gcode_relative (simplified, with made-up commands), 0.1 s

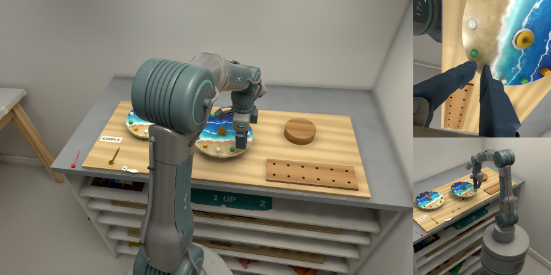R 477 -109 90, 1 -1 -100, 100 0 1, 13. Base. Camera -201 -171 789, 68 19 -71, 21 -98 -5

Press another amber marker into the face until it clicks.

G91 G1 X0.0 Y-1.1 Z8.4
